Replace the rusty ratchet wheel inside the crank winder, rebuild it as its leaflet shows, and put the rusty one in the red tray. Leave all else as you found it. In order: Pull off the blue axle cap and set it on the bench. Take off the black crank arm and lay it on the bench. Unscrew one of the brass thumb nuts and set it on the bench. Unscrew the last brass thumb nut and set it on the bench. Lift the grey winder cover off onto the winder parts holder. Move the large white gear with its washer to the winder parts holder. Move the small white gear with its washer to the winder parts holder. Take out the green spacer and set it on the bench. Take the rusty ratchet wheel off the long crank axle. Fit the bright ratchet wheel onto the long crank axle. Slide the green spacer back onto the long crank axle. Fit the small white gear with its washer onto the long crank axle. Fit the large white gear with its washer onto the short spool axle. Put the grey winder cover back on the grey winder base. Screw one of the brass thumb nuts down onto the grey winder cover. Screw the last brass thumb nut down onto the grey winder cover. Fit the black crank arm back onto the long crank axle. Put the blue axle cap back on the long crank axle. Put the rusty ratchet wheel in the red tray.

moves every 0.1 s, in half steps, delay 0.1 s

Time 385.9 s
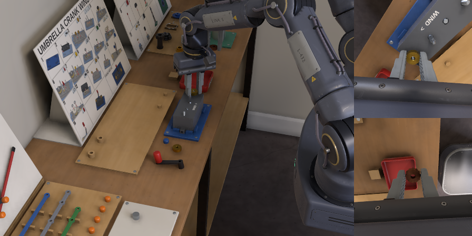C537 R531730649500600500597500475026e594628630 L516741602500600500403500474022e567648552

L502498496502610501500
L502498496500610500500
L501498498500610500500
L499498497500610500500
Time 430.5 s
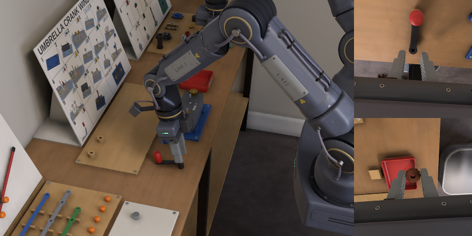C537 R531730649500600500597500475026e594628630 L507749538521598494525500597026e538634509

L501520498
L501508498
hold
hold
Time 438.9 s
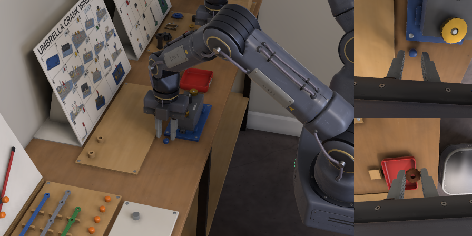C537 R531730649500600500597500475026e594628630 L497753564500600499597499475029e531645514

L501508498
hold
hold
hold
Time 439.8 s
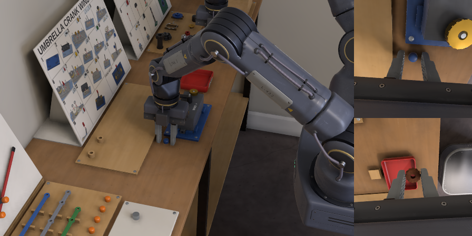C537 R531730649500600500597500475026e594628630 L497756564500600500597500475024e530646514

hold
L501492498
L501482498
L503462499
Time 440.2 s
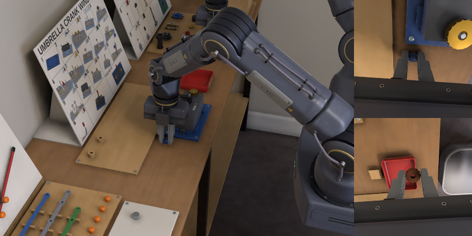C537 R531730649500600500597500475026e594628630 L497756564500600500597500475015e530646514

L503438499
L503420499
L504410502
L512418515
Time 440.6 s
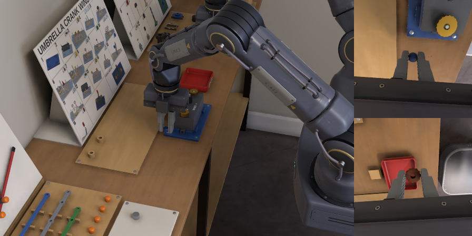C537 R531730649500600500597500475026e594628630 L497744564500600500597500475015e534639511

L525440535
L537462559
L549476579
L555484586
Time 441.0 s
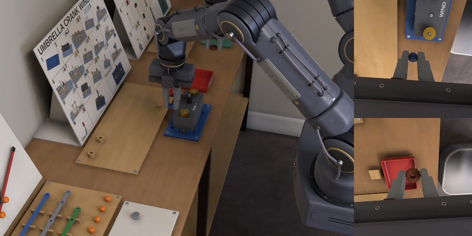C537 R531730649500600500597500475026e594628630 L501730572500600500597500475015e539635513

L550488577
L538490558
L523494534
L513496518
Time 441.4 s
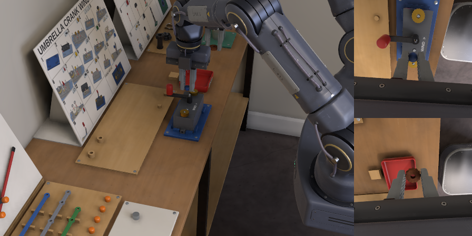C537 R531730649500600500597500475026e594628630 L511727588500600500597500475015e543637524

L506498505
hold
hold
L501508498
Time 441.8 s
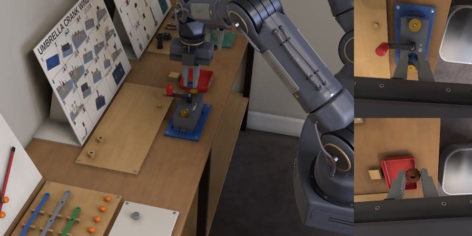C537 R531730649500600500597500475026e594628630 L513727591500600500597500475015e544637525

L499520497
L499528497
L499528497
L502524496
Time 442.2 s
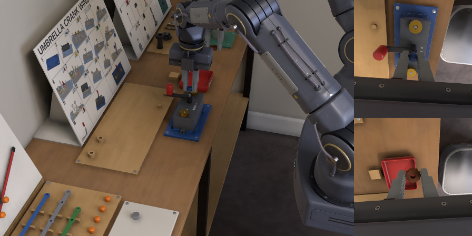C537 R531730649500600500597500475026e594628630 L513732591500600500597500475015e543639526

L502516496
L501508498
hold
hold
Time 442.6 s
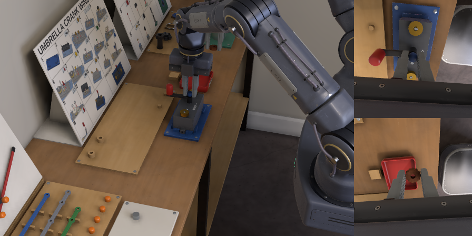C537 R531730649500600500597500475026e594628630 L513735591500600500597500475015e542641527

hold
L501500498
L501504498
L501506498
L502508496
L502510496
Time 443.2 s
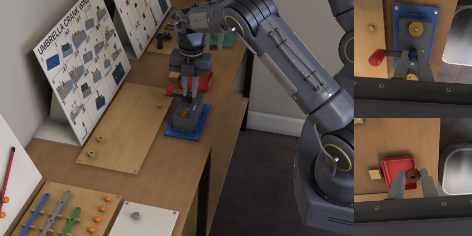C537 R531730649500600500597500475026e594628630 L513735591500600500597500475015e542641527

L502512496
L502512496
hold
hold
R494502495 L502506496
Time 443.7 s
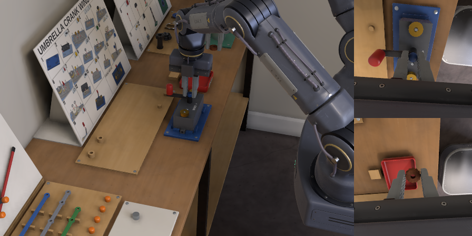C537 R531730649500600500597500475026e594628630 L513735591500600501597500475015e542641527

R488510489 L502500496500500500513
R475520483 L502498496
R467528476
R462532474
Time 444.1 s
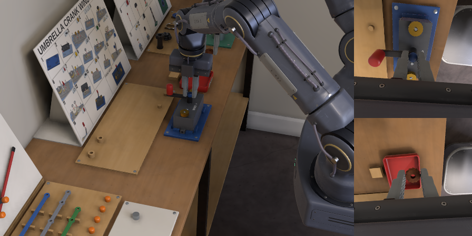C537 R527734646500600500597500475026e591629630 L513735591500600500597500475015e542641527

R460532473
R472522481
R484512487
R495506493
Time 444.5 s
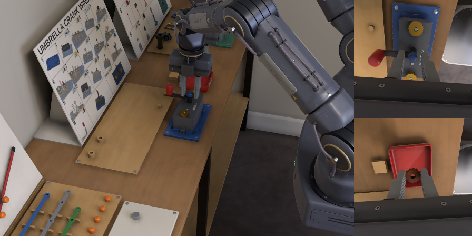C537 R520740642500600500597500475026e583634630 L513735591500600500597500475028e542641527

L502496496500498500500
L501488494
L503480486500494500512
L508474463500482500500
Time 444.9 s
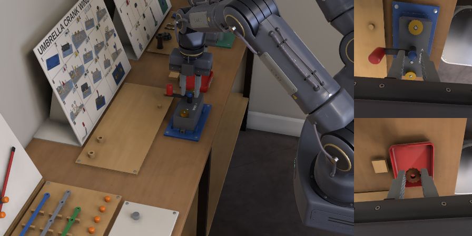C537 R519741641500600500597500475026e582635630 L513734590500600500597500476028e542640527

L511472438500468500500
L513464412501456498500
L517458396501448498500
L519456388500442500500
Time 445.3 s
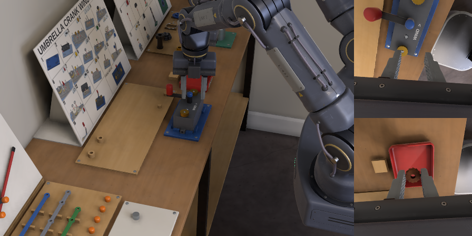C537 R519741641500600500597500475026e582635630 L515727576500600501600500503040e546631517

L519458393498444499500
L517462405498450499500
L513470421498458499500
L510478445498472499500
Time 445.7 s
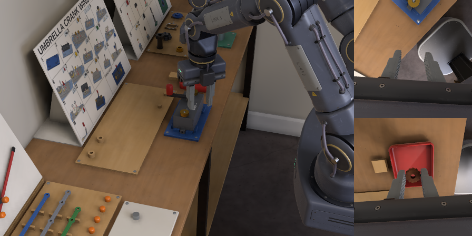C537 R519741641500600500597500475026e582635630 L519719555500600501591500541040e555618501

L507486465498484499500
L504494484500492500500
hold
hold
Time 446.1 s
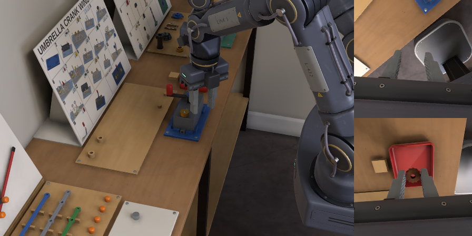C537 R519741641500600500597500475026e582635630 L520717548500600501586500551040e559615495

hold
R500506496
R499516493498500499500
R499536493
R498550495
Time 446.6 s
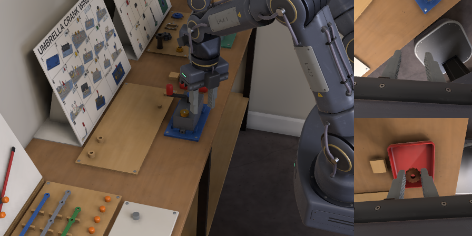C537 R519743641500600500597500475026e581636630 L520717548500600500586500551040e559615495

R500548496
R502540496
R503526499
R503514499
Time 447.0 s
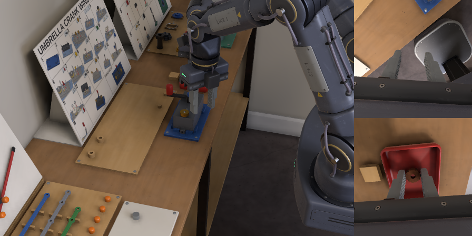C537 R519754640500600499597499475026e577641632 L520717548500600500586500551040e558615495

R501506498
R501500498
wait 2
R501498498502500501510
R501498498502500501507
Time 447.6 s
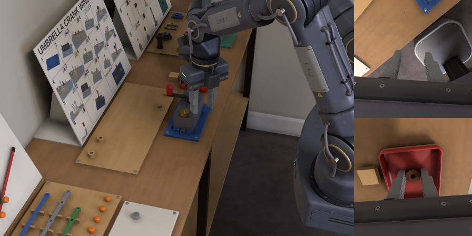C537 R519755640500600500597500475026e576643632 L520717548500600500586500551040e558615495

R501498498500500500500
hold
hold
hold
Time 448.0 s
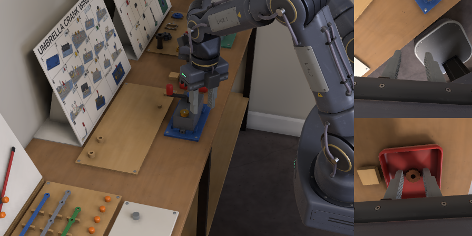C537 R519755640500600500597500475033e576643632 L520717548500600500586500551040e558615495

R501492498
R501480498
R503460499
R505436498
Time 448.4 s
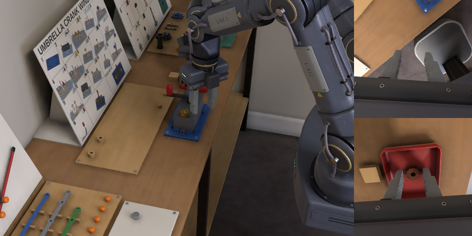C537 R519752640500600500597500475033e576642631 L520717548500600500586500551040e558615495

R519416494500500500507
R539408489
R553412484
R556426484
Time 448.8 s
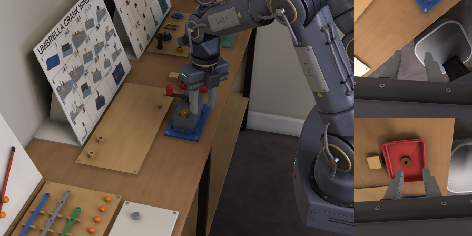C537 R525734639500600500597500475040e586631629 L520717548500600500586500551040e558615495

R546446485
R531466491
R516482495
R508492497
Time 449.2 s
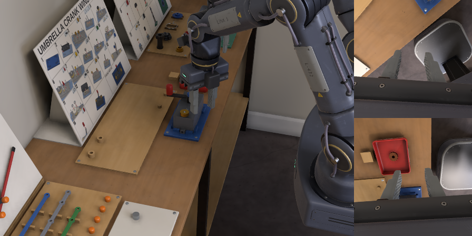C537 R533724637500600500597500475040e598623625 L520717548500600500586500551040e558615495

hold
hold
R501498498
hold
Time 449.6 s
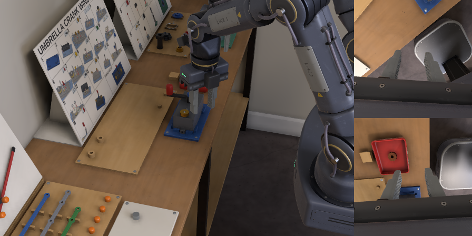C537 R534724636500600500597500475040e598622625 L520717548500600500586500551040e558615495

hold
hold
hold
hold
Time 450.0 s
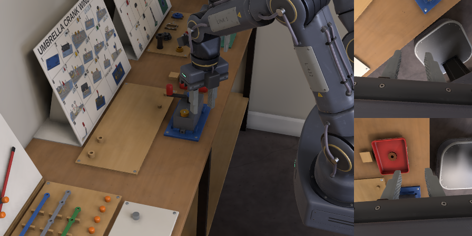C537 R534724636500600500597500475040e598622625 L520717548500600500586500551040e558615495

done
